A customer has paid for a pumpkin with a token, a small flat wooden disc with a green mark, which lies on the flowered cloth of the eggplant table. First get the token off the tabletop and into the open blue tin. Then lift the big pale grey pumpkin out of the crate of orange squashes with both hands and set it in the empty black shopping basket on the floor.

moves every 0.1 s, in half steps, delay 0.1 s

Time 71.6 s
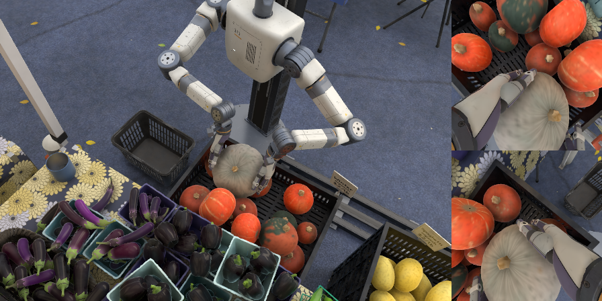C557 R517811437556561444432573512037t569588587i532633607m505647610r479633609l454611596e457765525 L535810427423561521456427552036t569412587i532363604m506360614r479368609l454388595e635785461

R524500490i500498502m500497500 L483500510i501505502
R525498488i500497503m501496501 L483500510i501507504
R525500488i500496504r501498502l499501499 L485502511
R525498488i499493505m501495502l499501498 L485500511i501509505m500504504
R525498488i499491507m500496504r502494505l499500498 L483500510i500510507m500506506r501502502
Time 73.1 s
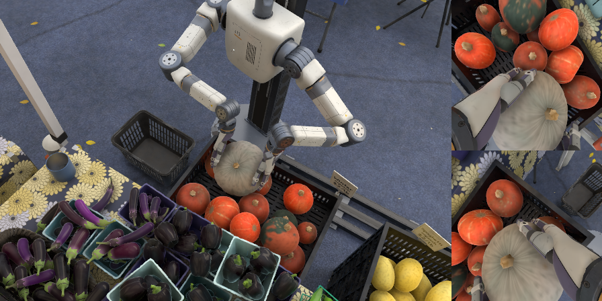C557 R520809438554563444431571514038t569588587i533635605m506645610r477634608l454611594e458764524 L535808430425563520454428552037t569412587i533364604m505357612r478367609l454388595e635784459

Rm500484512r506489508 Li497523515m501518513r502506504
R540484491i496480513m500484512r506489508 Li497524515m501518512
Ri496480513m500484512 Li497524516m501518512
Ri496479513m500484512r506490508 Li496525516r502504503
Rm500483512 Li496526516
R543478491i496479512r507489508 L476490525i496527516m502517512r502503502
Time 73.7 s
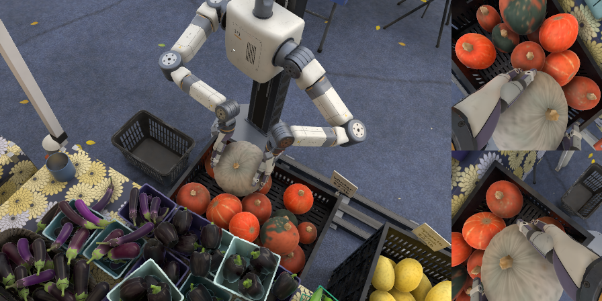C557 R519809438554564444431571514035t569588587i533633607m505642613r478633609l454611595e458764524 L536808430425563519453429552035t569412587i533365605m505359614r479369610l454388595e635784459

R543474491 L477484526i496528516
R545468492m500484510 L476478527503506509500i495528516
R546464493 L476474527i495528516r502501501
R548452494i495480511 L476464527i495529516
R549440495i495479512r507489508 L478452529i494529516m502518512r502500501
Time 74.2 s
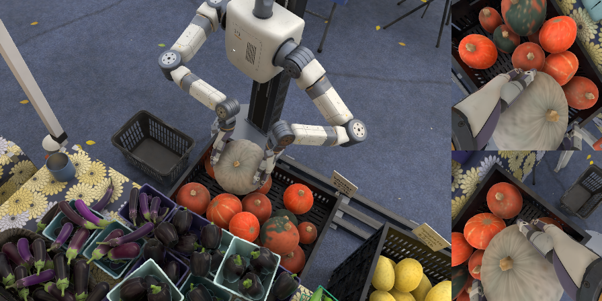C557 R519806439553564444431570515033t569588587i533632608m506640615r478633609l454611595e458762523 L536804430425563518453429552035t569412587i534366606m505359614r479370611l454388595e635782458

R548424497490492490500e510464485 L478436531500506510500m502519512r502500501
R546412500487492494500i494479512e506440485 L477424533498508513500i494529516
R526412511486494495500e486436500 L458424544497508515500r502501501
R503426524486496495500i494478512r508488508e470456516 L431436557498510513500
R476448532m499486510e452482535 L407458567499512512500
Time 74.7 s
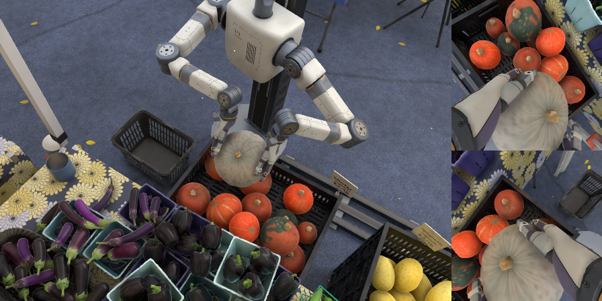C557 R519792441552563443429569513033t569588587i533632607m506640615r478633609l454611595e455751523 L536790432424563516454430554034t569412587i534366606m505360615r479367610l454388595e633778454

R462466537490496490500r508488509e447512546 L396478569501512513500i493530516
R456480540490496490500i494478513 L390492572504512512500m502517511
R452486542490496493500i494478513 L382494576502514511500
R446490543490496493500m501486509 L377496580502514511500r503502501
R441492544491498492500 L373498582502514511500
